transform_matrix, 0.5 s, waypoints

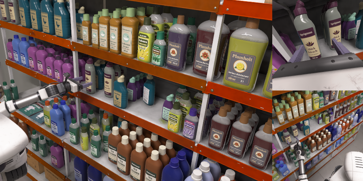R 839 177 1177, 99 -13 1, -13 -99 -1, 93. Base. Camera -140 -950 1829, 72 54 -43, 62 -79 4
matrix: -0.009 -0.126 0.992 0.839 -0.013 -0.992 -0.126 0.177 1.000 -0.014 0.007 1.177; gripper: 0.093
base: 0.000 0.000 0.000

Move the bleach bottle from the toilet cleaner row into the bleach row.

matrix: -0.008 -0.126 0.992 0.842 -0.014 -0.992 -0.126 0.211 1.000 -0.015 0.006 1.177
